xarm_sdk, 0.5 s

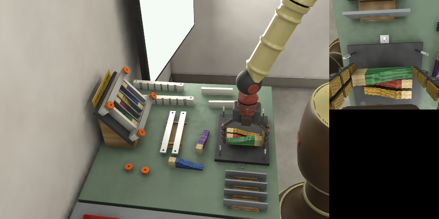R 418 142 52, 0 0 -100, 100 1 0, 123. Base. Camera 451 1081 1022, 20 -73 -65, -98 -19 -8
arm.set_servo_cartesian([417.7, 142.4, 52.0, -180.0, 0.1, 90.3])
arm.set_gripper_position(790)
base.move(0.0, 0.0, 0.0)

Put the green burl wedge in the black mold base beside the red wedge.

arm.set_servo_cartesian([423.1, 144.2, 22.5, -180.1, 0.0, 90.3])
arm.set_gripper_position(728)
base.move(0.1, 0.0, 0.0)
